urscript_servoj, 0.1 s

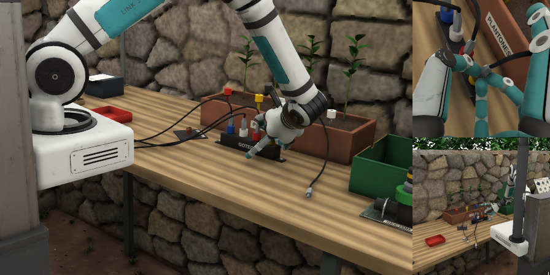R joints 27 45 101 74 62 -20, 649 -63 75, 44 73 -53, 59 -68 -44, 8, tips 0 -14 134, 89 -29 145, 11 9 133, -4 7 129, -89 -29 145. Torso joints 691. Base. Camera -331 -832 476, 65 69 -33, 73 -68 4
servoj([0.4748, 0.7795, 1.7657, 1.2927, 1.0812, -0.3475])
rq_move(242)
set_thumb([0.000, -0.014, 0.134])
set_index([0.089, -0.029, 0.145])
set_middle([0.011, 0.009, 0.133])
set_ring([-0.004, 0.007, 0.129])
set_little([-0.089, -0.029, 0.145])
set_torso([0.691])
set_base([0.000, 0.000, 0.0000])

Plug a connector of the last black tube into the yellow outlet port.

servoj([0.4729, 0.7747, 1.7665, 1.2919, 1.0817, -0.3429])
rq_move(235)
set_thumb([0.000, -0.017, 0.134])
set_middle([0.013, 0.011, 0.133])
set_ring([-0.006, 0.010, 0.129])
set_base([0.000, 0.000, 0.0001])
